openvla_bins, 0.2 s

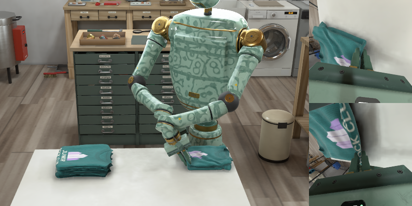R 139 212 2088, 47 81 35, -88 44 16, 7. L 146 261 1966, 47 81 35, -88 44 16, 8. Base. Camera 1803, 1 -92 -38

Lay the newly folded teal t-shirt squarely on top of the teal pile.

126 122 125 128 128 128 9 125 121 125 128 128 128 10 128 128 128
